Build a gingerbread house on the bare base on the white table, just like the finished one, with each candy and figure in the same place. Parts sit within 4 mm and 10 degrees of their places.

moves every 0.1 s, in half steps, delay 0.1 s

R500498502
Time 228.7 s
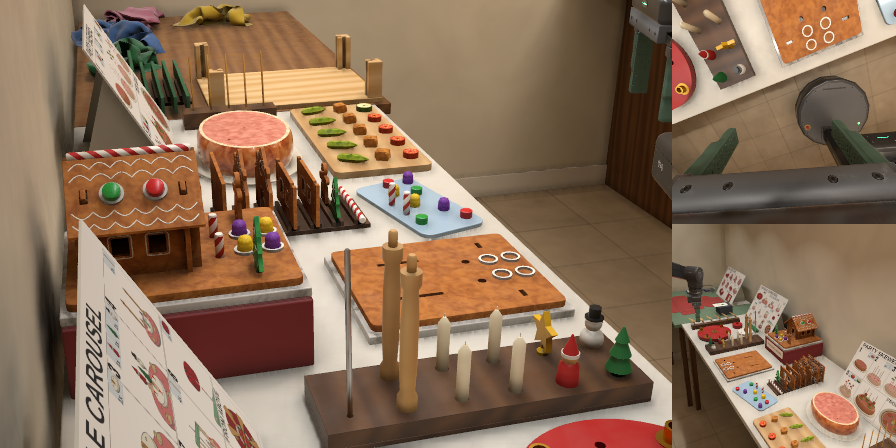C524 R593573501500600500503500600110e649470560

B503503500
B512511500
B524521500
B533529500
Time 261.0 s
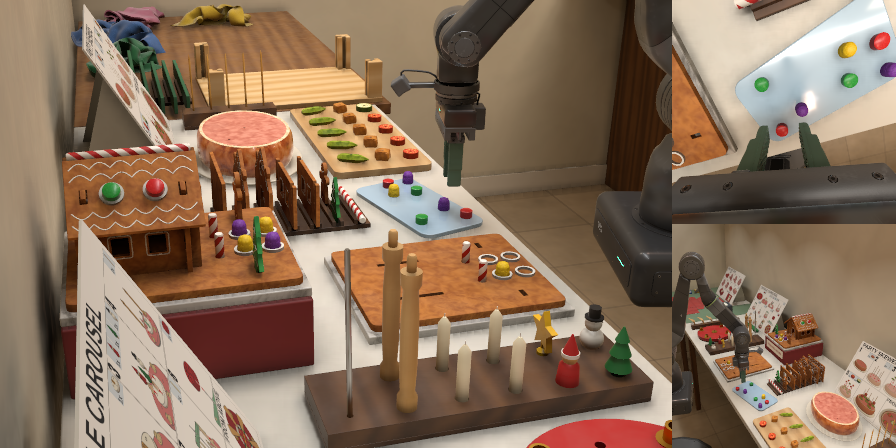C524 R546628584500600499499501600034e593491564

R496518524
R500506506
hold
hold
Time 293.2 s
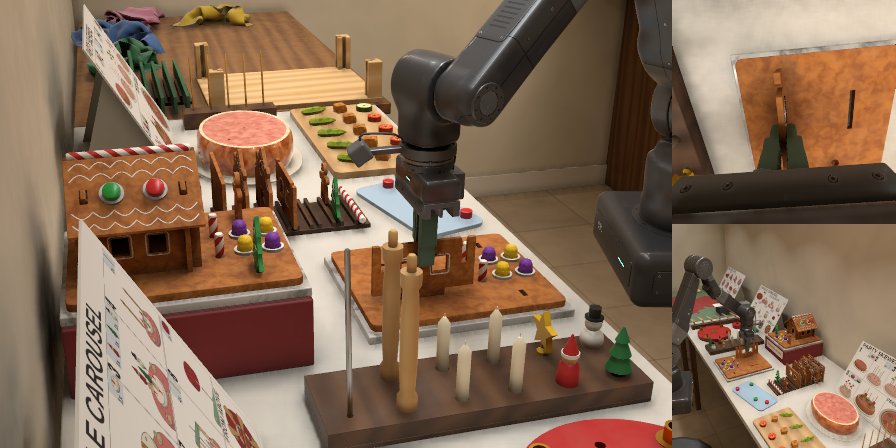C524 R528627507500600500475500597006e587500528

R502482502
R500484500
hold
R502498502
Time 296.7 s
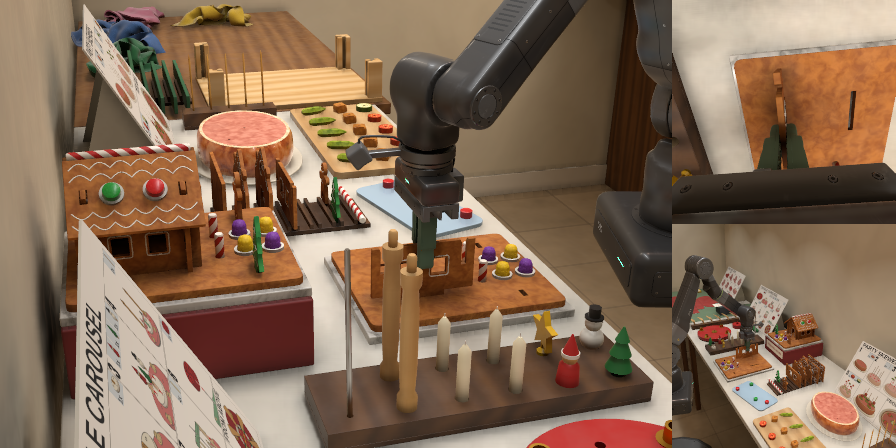C524 R528628507500600500475500597006e586500528

hold
R502502502
hold
hold
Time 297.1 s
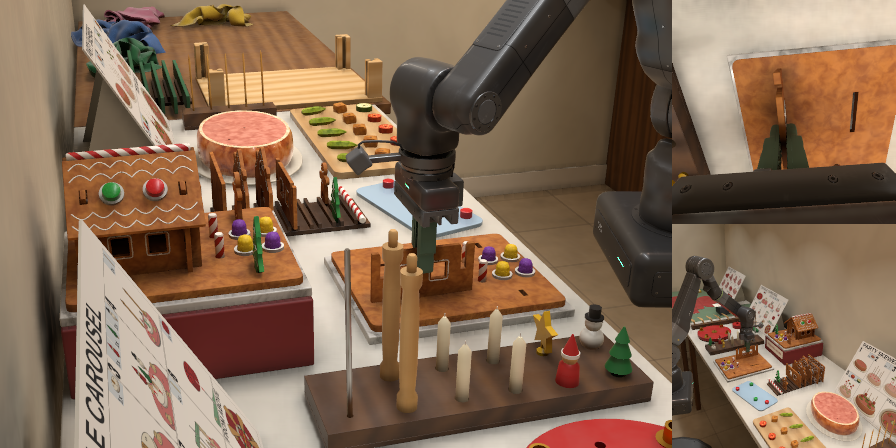C524 R528630507500600500475500597006e586501527

R502498502500500500514
hold
hold
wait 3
R502472500
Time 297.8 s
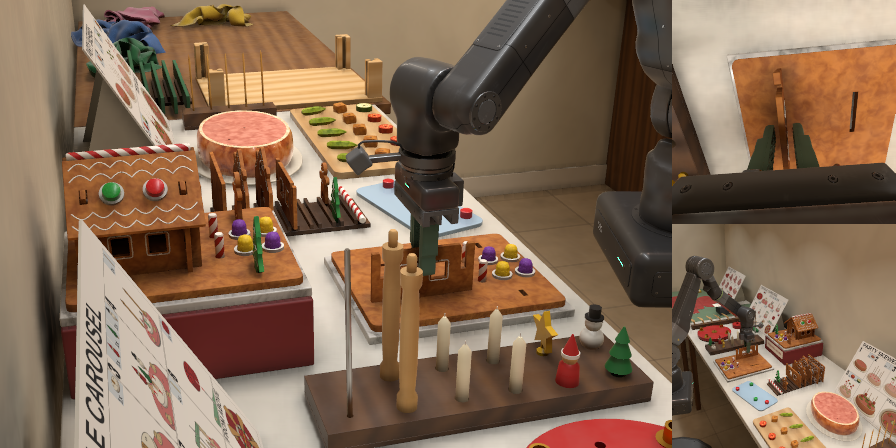C524 R528630507500600500475500597020e586501527

R498448504498502500500
R486440523498514500500
R473444544500526500500
R457452567500540500500
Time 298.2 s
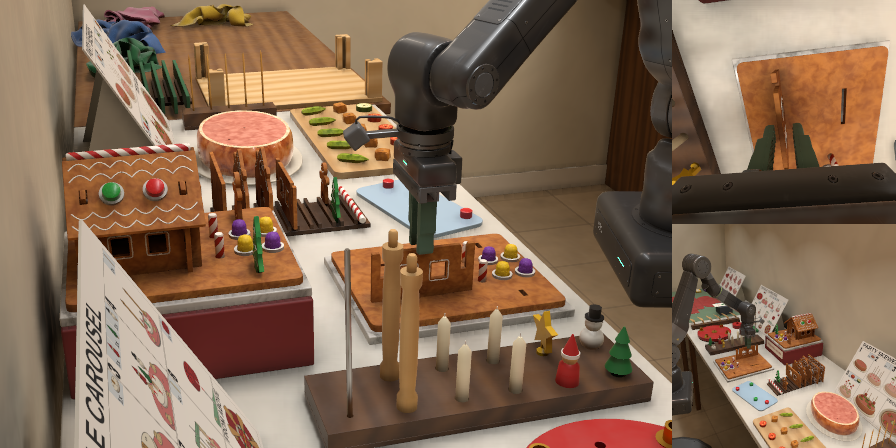C524 R526619510500600499482501598020e590497534

R444464584500552500500
R437472594500558500500
R437476596502560500500
R439478594502558500500
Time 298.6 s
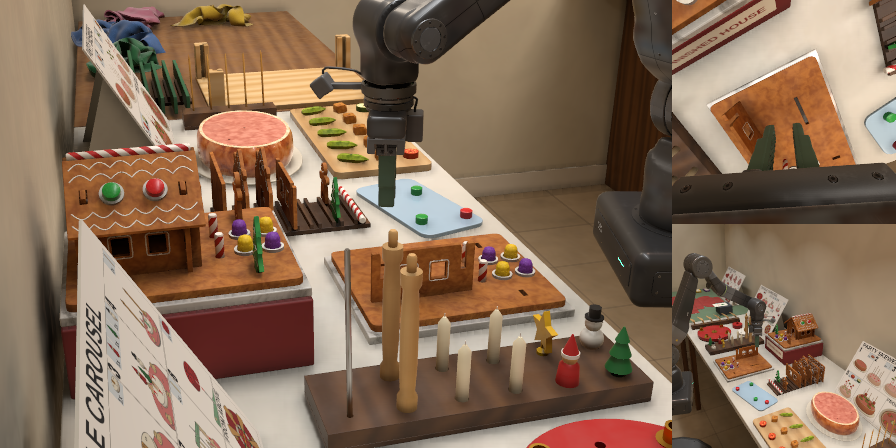C524 R515612526500600499517501599020e587496541

R439482594500558500500
R437486596500558500500
R437486596502558500500
R437488594502560500500
